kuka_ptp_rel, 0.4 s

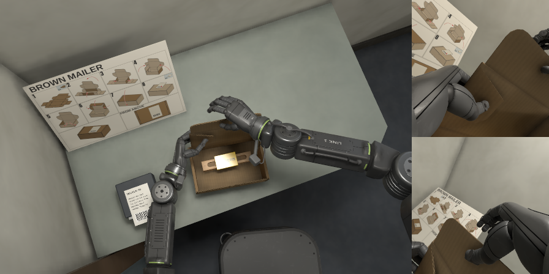R joints 71 5 -90 77 17 -23 77, 569 220 1039, 20 58 -79, 68 50 54, 44, tips 13 11 105, 17 67 105, 3 67 106, -11 68 102, -23 70 92. L joints 0 39 -13 86 136 -23 -17, 539 260 918, 38 -91 -17, -92 -38 0, 4, tips 12 -32 102, 14 -48 104, 5 -49 103, -11 -49 102, -24 -50 92. Torso joints 798. Base. Camera 321 278 2092, 18 -2 -98, -8 -100 1

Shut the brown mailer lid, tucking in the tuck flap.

R: PTP_REL {A1 -2.35, A2 -6.61, A3 0.53, A4 -6.23, A5 -29.17, A6 -6.61, A7 15.41}
R: GRIP(43.7)
L: PTP_REL {A1 -0.13, A2 0.00, A3 0.05, A4 0.16, A5 0.00, A6 0.07, A7 -0.05}
L: GRIP(0.0)
L: SET_middle({middle_x -0.9, middle_y -1.1, middle_z 0.4})
L: SET_ring({ring_x 0.9, ring_y 2.2, ring_z -0.7})
L: SET_little({little_x -0.1, little_y -0.6, little_z 1.2})
